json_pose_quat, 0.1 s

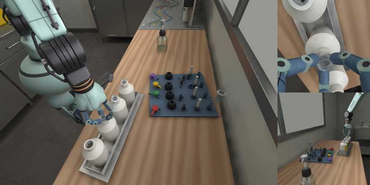R 416 -290 159, 5 -2 -100, 60 -80 4, 19, tips 0 -17 145, 16 10 145, -15 9 145. Base. Camera 642 -504 556, -23 64 -73, 97 23 -10
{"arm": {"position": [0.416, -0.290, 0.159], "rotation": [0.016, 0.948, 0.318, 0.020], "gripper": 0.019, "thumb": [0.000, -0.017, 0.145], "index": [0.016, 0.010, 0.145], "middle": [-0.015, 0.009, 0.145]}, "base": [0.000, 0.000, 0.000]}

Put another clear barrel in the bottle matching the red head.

{"arm": {"gripper": 0.005, "thumb": [0.000, -0.018, 0.145], "index": [0.015, 0.010, 0.146], "middle": [-0.015, 0.008, 0.145]}}
